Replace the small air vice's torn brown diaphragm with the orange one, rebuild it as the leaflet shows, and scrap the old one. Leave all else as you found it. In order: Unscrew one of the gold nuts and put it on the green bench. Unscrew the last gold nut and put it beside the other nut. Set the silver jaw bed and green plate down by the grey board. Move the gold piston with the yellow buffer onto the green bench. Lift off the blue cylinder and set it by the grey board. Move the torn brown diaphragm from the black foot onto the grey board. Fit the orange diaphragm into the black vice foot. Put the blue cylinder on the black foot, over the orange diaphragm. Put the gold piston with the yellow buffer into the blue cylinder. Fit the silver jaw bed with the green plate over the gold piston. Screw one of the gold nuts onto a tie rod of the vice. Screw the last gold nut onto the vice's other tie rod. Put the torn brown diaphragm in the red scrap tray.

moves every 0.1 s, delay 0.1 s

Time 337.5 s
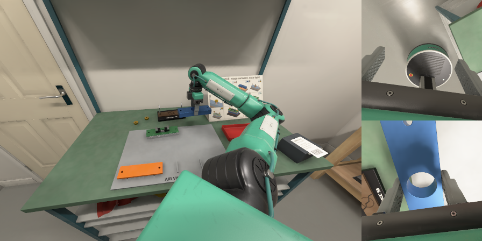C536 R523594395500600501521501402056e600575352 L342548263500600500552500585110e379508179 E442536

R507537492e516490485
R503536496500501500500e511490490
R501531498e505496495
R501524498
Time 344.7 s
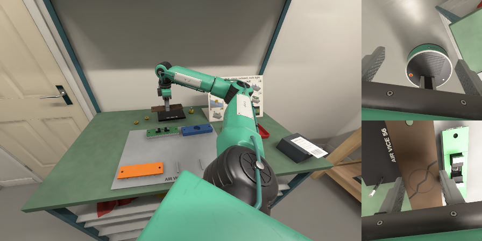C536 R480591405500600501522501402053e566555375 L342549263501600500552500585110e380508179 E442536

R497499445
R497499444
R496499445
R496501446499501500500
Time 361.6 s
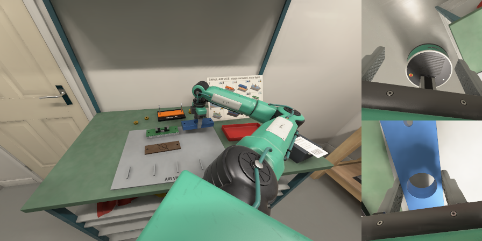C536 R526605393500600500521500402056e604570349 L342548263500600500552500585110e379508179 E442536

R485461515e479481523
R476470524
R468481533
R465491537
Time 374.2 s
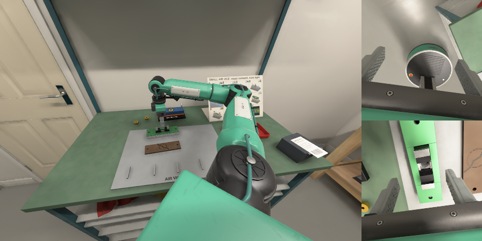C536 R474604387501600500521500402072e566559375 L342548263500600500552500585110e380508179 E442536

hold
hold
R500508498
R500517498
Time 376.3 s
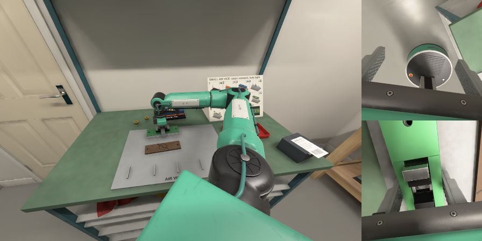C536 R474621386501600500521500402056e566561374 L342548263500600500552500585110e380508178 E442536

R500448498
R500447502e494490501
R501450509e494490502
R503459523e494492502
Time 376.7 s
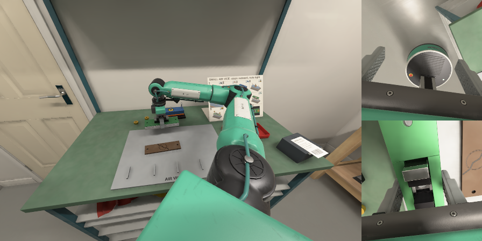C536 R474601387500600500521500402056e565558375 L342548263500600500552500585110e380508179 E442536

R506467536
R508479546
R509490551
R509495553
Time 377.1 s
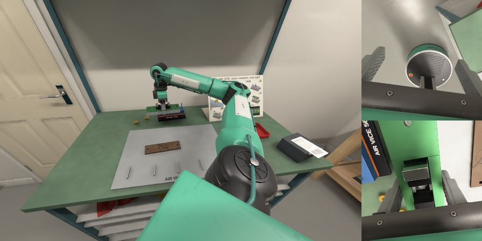C536 R477591404501600500522500402056e563556376 L342548263500600500552500585110e380508179 E442536

R509496553
R509495553
R509496551
R508501541
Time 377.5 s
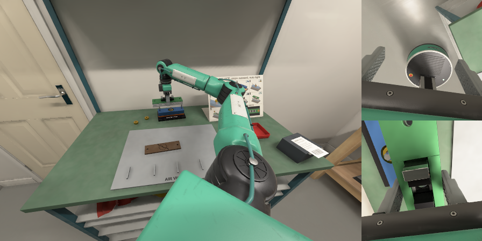C536 R481591428500600499521499402056e556556378 L342548263500600500552500585110e380508178 E442536

R506506529
R503507514e492498501
R501504503
R500499498
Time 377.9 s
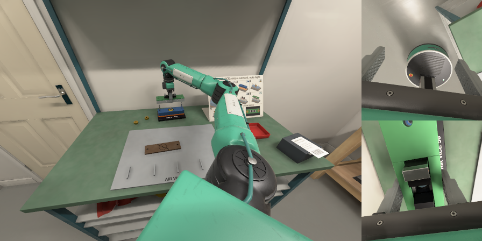C536 R483595439500600500521500402056e553556378 L342548263500600500552500585110e380508178 E442536

hold
hold
hold
R500500498
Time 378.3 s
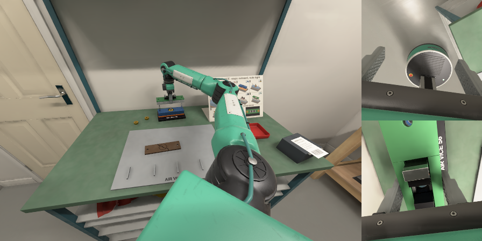C536 R483596439500600500521500402056e553556378 L342549263500600500552500585110e380508178 E442536

R500504498
R501504498500499501500
R501503498
R500502498
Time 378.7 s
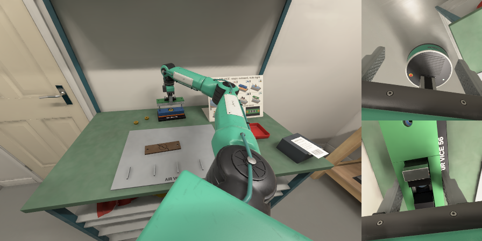C536 R483600439500600500522500402056e554557378 L342549263500600500552500585110e380508178 E442536

R500501498
R500499498
hold
hold
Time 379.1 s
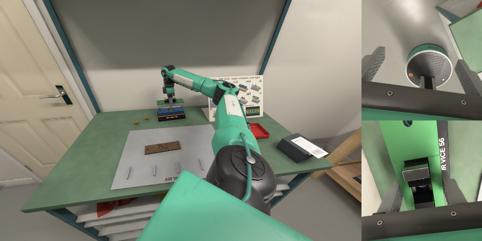C536 R483602439500600500522500402056e553557378 L342548263500600500552500585110e380508178 E442536

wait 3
R500494498
hold
hold
R500494497
hold
hold
R500503498
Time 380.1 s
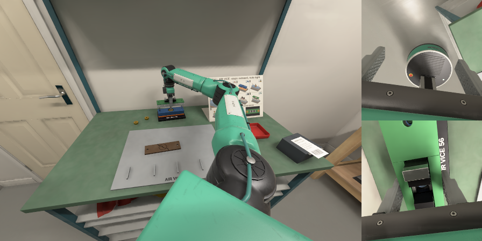C536 R483601439500600500522500403056e554557378 L342548263500600500552500585110e380508178 E442536

R500512498
R500516498
R500515498
R500510498
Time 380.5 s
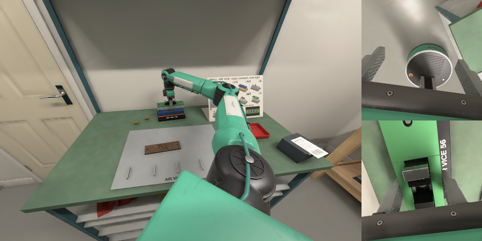C536 R483608439500600500522500403056e554559378 L342548263500600500552500585110e380508178 E442536

R500506498
R500500498
hold
R500496498500500500500
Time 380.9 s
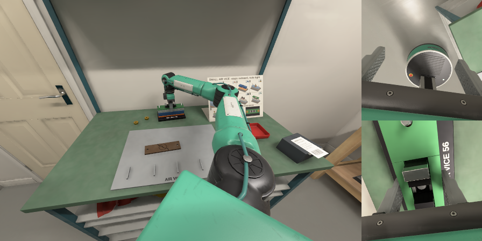C536 R483612439500600500522500402056e554560378 L342548263500600500552500585110e380508178 E442536

hold
R500499498500500500514
hold
hold
hold
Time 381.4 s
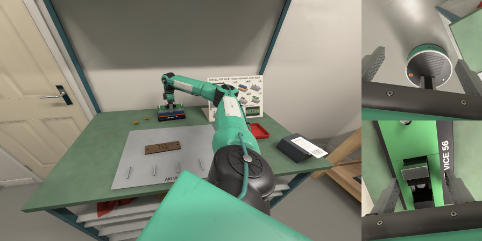C536 R482612439500600500522500403070e554560379 L342549263500600500552500585110e380508179 E442536

R501498499
R501487499
R500475498
R499464498
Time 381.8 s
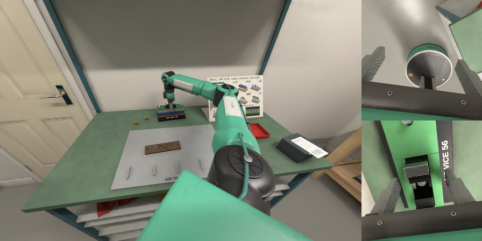C536 R482607439500600500522500402070e554559379 L342549263500600500552500585110e380508179 E442536

R496460497500500500493
R480470493
R462484488500500500492e468491506
R452494486e463492505
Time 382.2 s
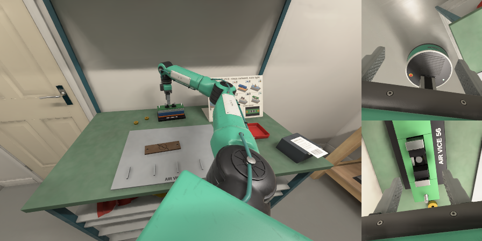C536 R474595437500600500522500403056e546556380 L342548263500600500552500585110e380508179 E442536

R450497486501500499493
R450499485
R452501485500500500494
R456510486500500501500
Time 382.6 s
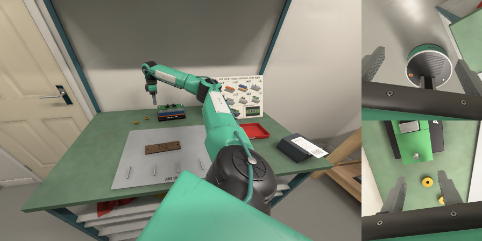C536 R455595432501600500522500402043e534554381 L342549263500600500552500585110e380508179 E442536

R462520488
R475531492
R487536495
R495534497
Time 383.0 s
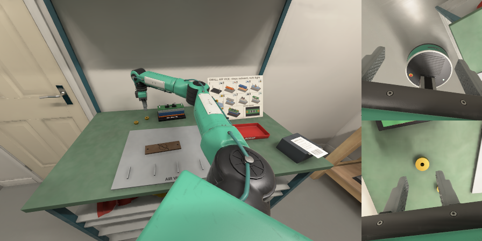C536 R440608428500600500522500402043e521558381 L342549263500600500552500585110e380508179 E442536

R500526498
R501514498
hold
hold
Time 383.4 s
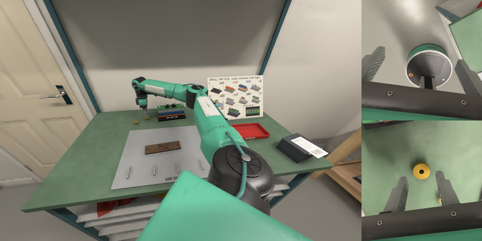C536 R440616428500600500522500402043e521561381 L342548263500600500552500585110e380508179 E442536

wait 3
R501499499
R501499500
hold
hold
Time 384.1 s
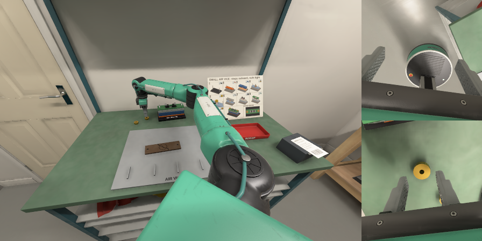C536 R440616428500600500522500402043e521561381 L342548263500600500552500585110e380508179 E442536

hold
R501506498
R501514497
R501516497
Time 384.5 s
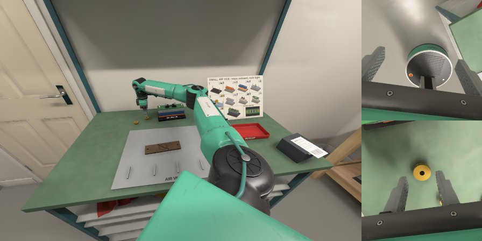C536 R440619428500600500522500402043e521563381 L342548263500600500552500585110e380508179 E442536

R500514498
R500512499
R501510498
R501505498
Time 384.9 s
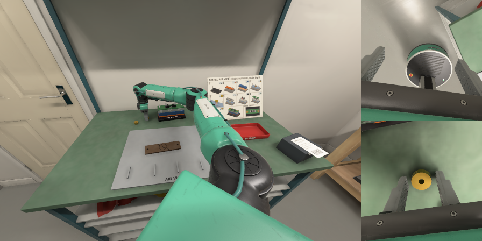C536 R440625428500600500522500402043e521564381 L342548263500600500552500585110e380508179 E442536

hold
hold
R500498499500500500460
R500498499500500500460
R500498499500500500460
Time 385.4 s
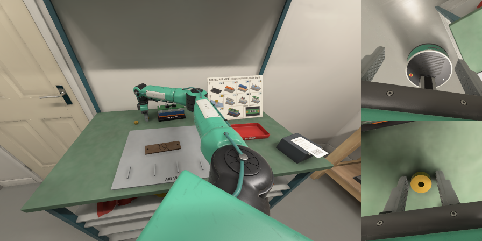C536 R440626428500600500522500402031e521565381 L342548263500600500552500585110e380508179 E442536

R501499498500500500490
R501496498500500500490
R501485499501500500490
R500472499
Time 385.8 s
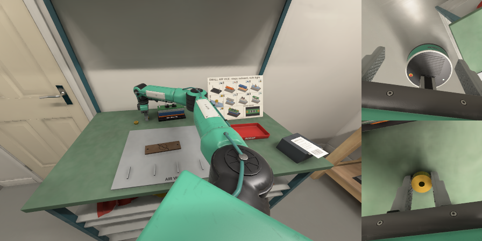C536 R440625427500600500522500403028e521564381 L342548263500600500552500585110e380508179 E442536

R500461498500500500500
R500455498e494481499
R500454498
R500453499
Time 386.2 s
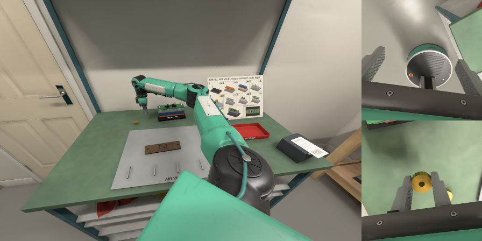C536 R440610427500600500522500402028e521559381 L342548263500600500552500585110e380508179 E442536

R503453500
R509454501
R521460503
R534469507
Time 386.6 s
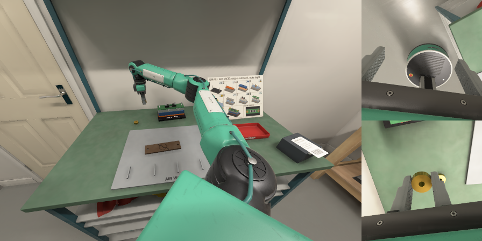C536 R442590428500600500522500403028e521551380 L342548263500600500552500585110e380508179 E442536

R545482510
R552492511
R554497512
R554498512
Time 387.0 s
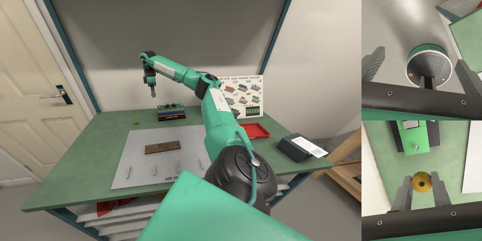C536 R463582433500600500522500403028e539550380 L342548263500600500552500585110e380508179 E442536

R554498512
R553498512
R553498512
R552499511
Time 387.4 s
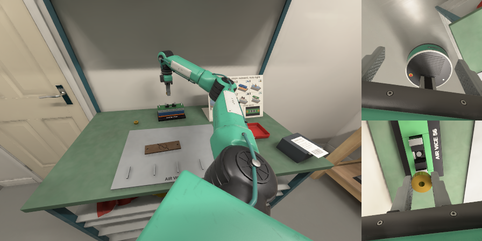C536 R486582439500600500522500403028e555553378 L342548263500600500552500585110e380508179 E442536

R541504509
R528509506
R514510502
R505508500
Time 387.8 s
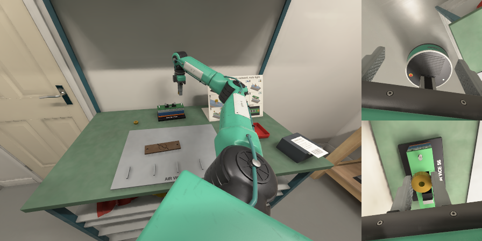C536 R501584443500600500522500403028e561555376 L342548263500600500552500585110e380508179 E442536

R501504498
hold
hold
R500498499
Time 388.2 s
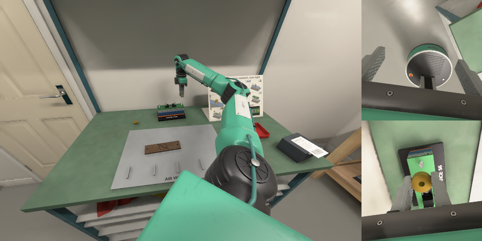C536 R502587443500600500522500403028e563556376 L342548263500600500552500585110e380508179 E442536

R500500499
R499507499
R499516499
R500522499
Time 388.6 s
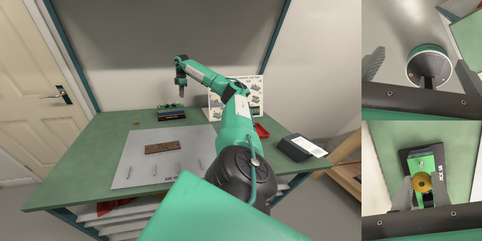C536 R502590444500600500522500403028e563557376 L342548263500600500552500585110e380508179 E442536

R501523499
R501517499
R501509499
R500505498
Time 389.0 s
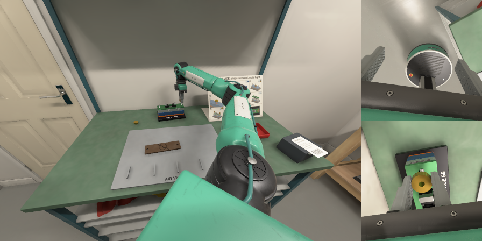C536 R502599444500600500522500402028e564558375 L342548263500600500552500585110e380508179 E442536

R500505498
hold
R500501499
hold
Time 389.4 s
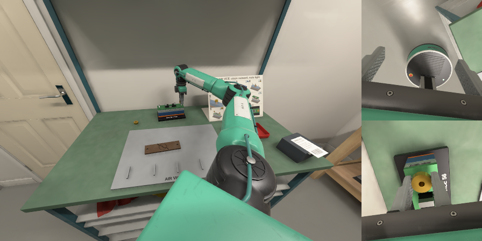C536 R502601444500600500522500402028e565559375 L342548263500600500552500585110e380508179 E442536

hold
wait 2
R500501499e497495500
R500503499e498497501
R500504499
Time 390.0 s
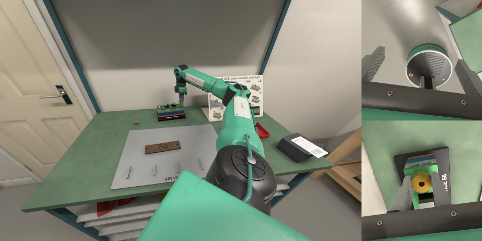C536 R502602444500600500522500403028e565558375 L342548263500600500552500585110e380508179 E442536

R500505499500504500500
R500502499500522500500
R499500499501541500500
R499500499501550500500
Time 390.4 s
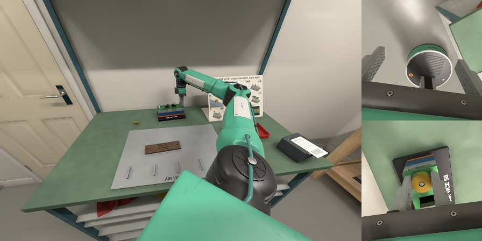C536 R502604444500600500500500400028e565559375 L342548263500600500552500585110e380508179 E442536

R500500499501551500500
R500500499501552500500
R500500499501553500500
R500500499501552500500
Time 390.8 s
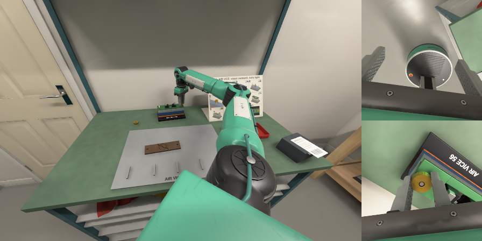C536 R502604444500600500430500429028e565559375 L342548263500600500552500585110e380508179 E442536

R500500499501552499500e497498500
R500500499501553499500
R499500499501552499500
R500500499501552499500
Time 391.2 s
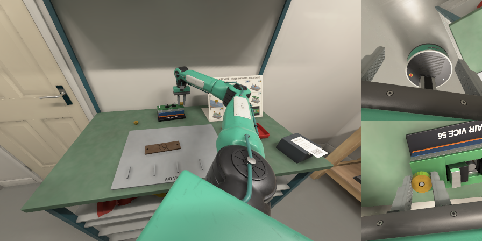C536 R502604444499600500400499500028e565559375 L342548263500600500552500585110e380508179 E442536

R500500499501552499500
R500500499501552499500
R500500499500552499500
R500500499500552500500e496497501
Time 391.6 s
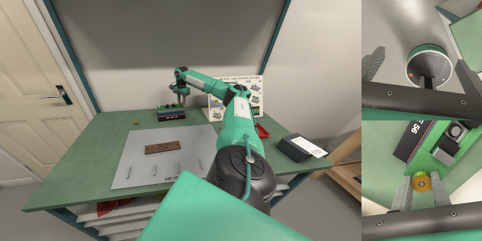C536 R502604444500600500429500570028e565559375 L342548263500600500552500585110e380508179 E442536

R500500499500552499500
R500500499500552499500
R500500499500552500500
R500500499500552500500
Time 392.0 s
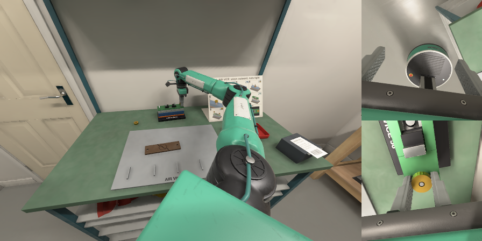C536 R502605444500600500490500599028e565559375 L342549263500600500552500585110e380508179 E442536

R500500499501549499500
R500500499501530500500
R500500499500510500500
hold
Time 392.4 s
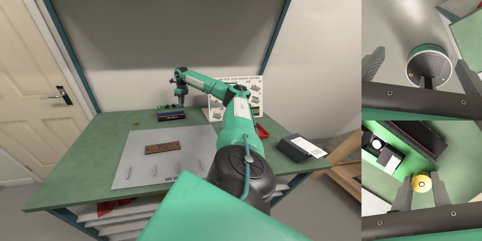C536 R502605444500600500553500585028e565560375 L342549263500600500552500585110e380508179 E442536

hold
R500500499500500500510
R500500499500500500509
R500499499
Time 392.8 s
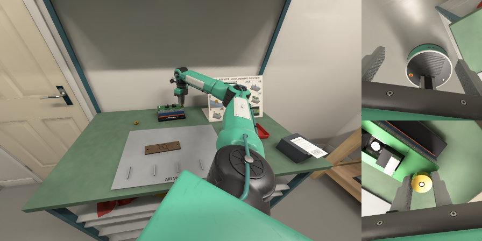C536 R502605444500600500553500585038e565560375 L342549263500600500552500585110e380508179 E442536

hold
R500498498500487500500
R501498498500465500500
R501498498500450500500
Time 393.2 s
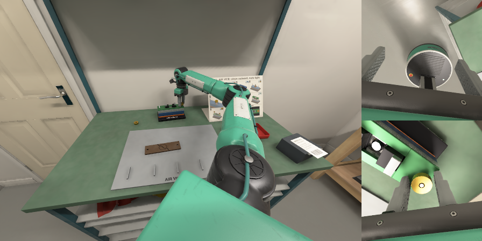C536 R502605444500600500540500592037e565560375 L342549263500600500552500585110e380508179 E442536

R501499499500446500500e498497501 Le500501503
R500499499500445500500
R500498499500445501500
R500498498500444500500
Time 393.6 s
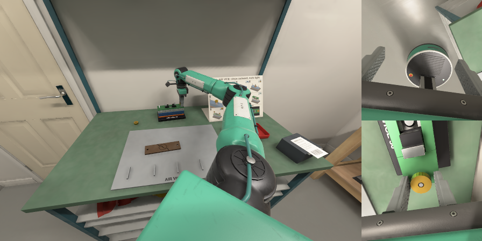C536 R502605444500600500461500592037e565559375 L342549263500600500552500585110e380508179 E442536

R501498498500444500500
R500498498500445500500
R500499499500445500500
R500499499500445500500
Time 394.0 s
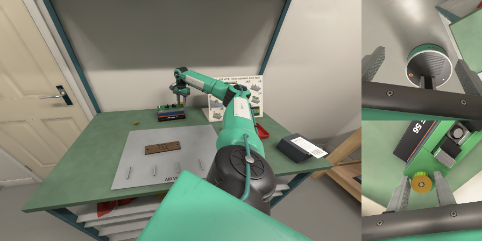C536 R502605444500600500405500532037e565560375 L342549263500600500552500585110e380508179 E442536

R501498499499445500500
R501498498499445500500e498497501 Le500501503
R500499498500444501500
R500498499500445501500
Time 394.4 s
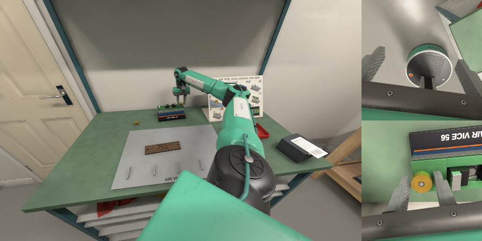C536 R502605444500600500413500451037e565559375 L342549263500600500552500585110e380508179 E442536

R501499499500445500500
R500499499500445500500
R500498498500445500500
R500498498500445500500
